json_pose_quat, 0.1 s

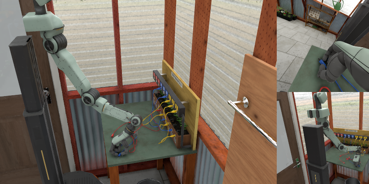R 401 -323 1, -3 -24 -97, -99 15 0, 7, tips 22 37 129, 24 74 131, 8 53 90, -13 48 80. Base. Camera 287 -1622 1121, 17 88 -45, 98 -20 -2
{"arm": {"position": [0.401, -0.323, 0.001], "rotation": [0.090, 0.645, -0.754, 0.079], "gripper": 0.007, "thumb": [0.022, 0.037, 0.129], "index": [0.024, 0.074, 0.131], "middle": [0.008, 0.053, 0.090], "ring": [-0.013, 0.048, 0.080]}, "base": [0.000, 0.000, 0.000]}

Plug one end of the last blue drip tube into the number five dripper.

{"arm": {"position": [0.402, -0.323, 0.002], "gripper": 0.003, "thumb": [0.022, 0.040, 0.129], "index": [0.024, 0.069, 0.131]}}
